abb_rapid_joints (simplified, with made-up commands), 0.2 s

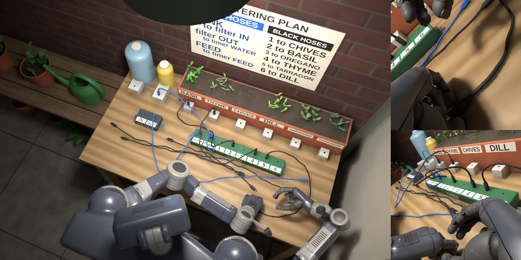R joints 81 46 -58 75 105 -105 -13, 380 -311 965, -42 75 -51, 88 47 -3, 28, tips 15 25 125, 24 68 125, 6 68 125, -10 40 66, -21 39 59. L joints -32 59 -80 72 20 -89 91, 342 -237 845, 0 0 -100, -98 19 0, 10, tips 17 -29 106, 18 -66 107, 6 -43 75, -10 -41 66, -21 -39 59. Torso joints 587. Base. Camera -50 -156 2372, 39 17 -91, 37 -93 -2
T_ROB_R: MoveAbsJ [80.6,45.7,-57.8,75.3,104.6,-105.2,-12.9], v10, fine, tool0;
T_ROB_R: g_MoveTo 28.0;
T_ROB_R: Set_thumb [15.2,25.2,124.9];
T_ROB_R: Set_index [23.9,68.2,125.2];
T_ROB_R: Set_middle [5.9,68.2,125.3];
T_ROB_R: Set_ring [-9.9,39.9,65.8];
T_ROB_R: Set_little [-21.2,39.3,59.2];
T_ROB_L: MoveAbsJ [-31.8,58.7,-80.1,71.9,20.2,-89.2,91.3], v10, fine, tool0;
T_ROB_L: g_MoveTo 10.3;
T_ROB_L: Set_thumb [17.2,-29.2,106.4];
T_ROB_L: Set_index [17.8,-65.6,107.3];
T_ROB_L: Set_middle [5.7,-43.4,74.6];
T_ROB_L: Set_ring [-9.7,-40.7,65.8];
T_ROB_L: Set_little [-20.8,-39.4,59.5];
Set_torso [587.1];
Set_base [0.0,0.0,0.0];

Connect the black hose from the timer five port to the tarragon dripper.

T_ROB_R: MoveAbsJ [80.6,45.7,-57.8,75.2,104.6,-105.2,-13.0], v10, fine, tool0;
T_ROB_R: Set_thumb [15.3,25.3,124.9];
T_ROB_R: Set_index [23.8,68.4,125.0];
T_ROB_R: Set_middle [6.0,68.6,125.5];
T_ROB_R: Set_ring [-10.0,40.6,65.6];
T_ROB_R: Set_little [-20.9,39.3,59.0];
T_ROB_L: MoveAbsJ [-31.9,58.7,-80.1,71.7,20.3,-89.2,91.2], v10, fine, tool0;
T_ROB_L: g_MoveTo 4.3;
T_ROB_L: Set_thumb [17.2,-33.2,106.5];
T_ROB_L: Set_index [17.8,-61.7,108.3];
T_ROB_L: Set_middle [5.7,-43.5,74.7];
T_ROB_L: Set_little [-20.6,-39.5,59.6];
Set_base [0.1,-0.1,0.0];
